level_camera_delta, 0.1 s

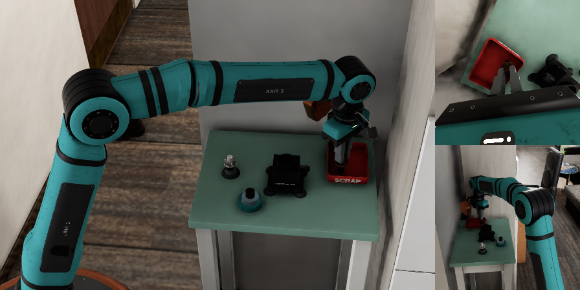R 247 998 1069, 0 100 0, -77 0 -64, 11. Camera 1065, -4 66 75, 100 6 0

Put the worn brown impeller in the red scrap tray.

R500510500500500500489
